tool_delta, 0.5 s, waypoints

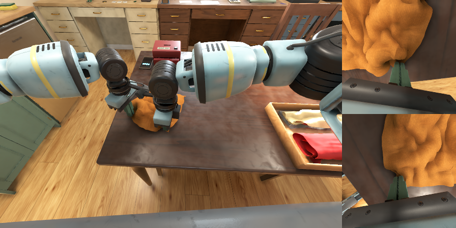R -18 401 254, -1 100 0, 19 0 98, 1. L -163 400 319, 0 100 0, -41 0 -91, 2. Base. Head -3 52. Camera 422, 0 79 62, 100 0 0

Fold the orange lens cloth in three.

R498500487500499501499 L501500487500500499499
